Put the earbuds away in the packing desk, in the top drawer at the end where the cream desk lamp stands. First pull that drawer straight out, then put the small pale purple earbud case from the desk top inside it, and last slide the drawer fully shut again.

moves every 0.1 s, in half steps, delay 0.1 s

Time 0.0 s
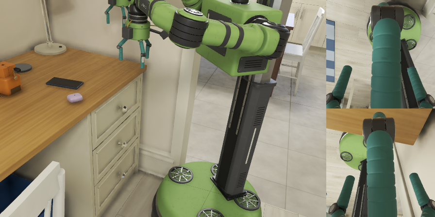C529 R456588601500600500461500592102e495511546 L483595505500600500461500592102e520547446

hold
R500504500 L500504500
R500516500e500516500 L500514500e500516500
R500532500e500532500 L500532500e500532500
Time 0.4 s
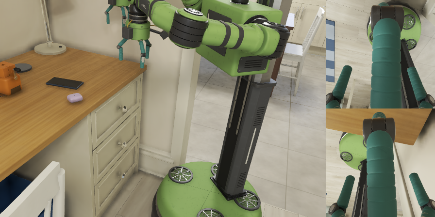C529 R456588601500600500461500592102e495511546 L483595505500600500461500592102e520547446

R500550500e500550500 L500550500e500550500
R500566500e498560500 L500566500e500562500
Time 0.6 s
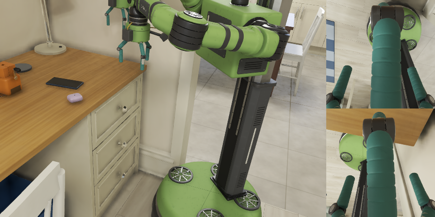C529 R456590601500600500461500592102e495513546 L483598505500600500461500592102e520549446

R500572500e496564499 L500572500e500566498
R500568500e496562499 L500568500e500564498
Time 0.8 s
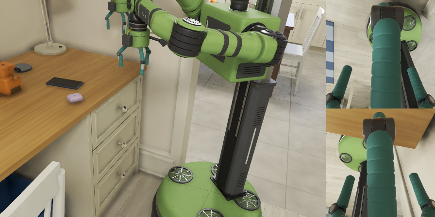C529 R456597601500600500461500592102e495520546 L483605505500600500461500592102e520556446

R500558500e500556500 L500558500e500556500
R500556500e500556500 L500556500e500556500
